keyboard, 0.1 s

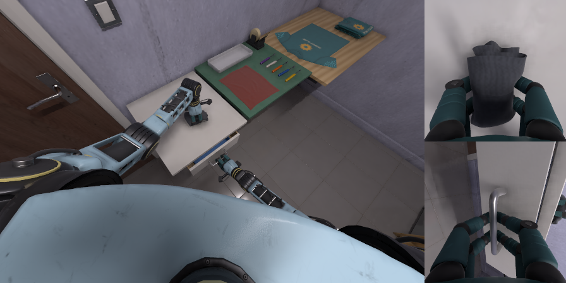R 41 758 261, -54 50 68, -31 -86 39, 0, tips 19 -6 130, 19 3 128, -19 3 128, -19 -6 130. L -89 658 462, 0 100 0, 27 0 -96, 14, tips 18 15 130, 19 -15 130, -19 -17 130, -19 16 130. Base. Camera 799, 0 90 44, 100 0 0

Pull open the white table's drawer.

R> d12 s15 L> d1 r12 s1 x1 middle 0 -1 1
